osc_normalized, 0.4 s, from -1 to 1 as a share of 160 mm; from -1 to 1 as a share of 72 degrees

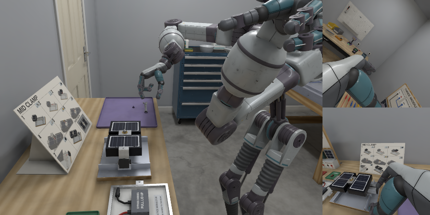R 573 -148 216, 19 55 -82, 95 -32 0, 31, tips 22 23 153, 22 94 155, 9 54 93. L 636 526 579, 97 7 -24, 7 -100 -1, 119, tips 21 14 152, 30 -130 154, 6 -130 154. Base. Camera 941 859 612, -36 -85 -39, -93 38 3

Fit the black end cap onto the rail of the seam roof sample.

done
